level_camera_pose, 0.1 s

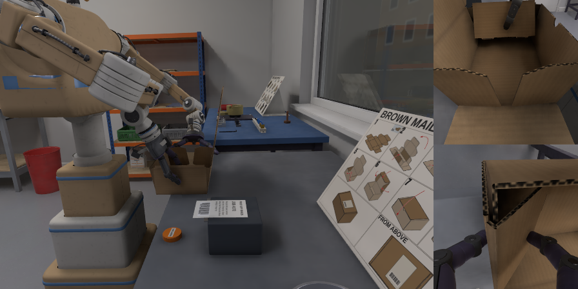R -130 307 779, 43 89 17, 4 -21 98, 43, tips 0 -26 146, 0 33 148. L -111 312 999, -3 47 -88, -100 0 4, 126, tips 0 101 126, 0 -102 129. Base. Camera 364, -1 26 97, 100 3 0
R468577445543589517504479598043t500500500i500500500 L472578500497547412400500504126t500500500i500500500 B500500500

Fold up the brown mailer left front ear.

R467578445542589515504481598028t500530488i500455481 L472579496496546412400500504126
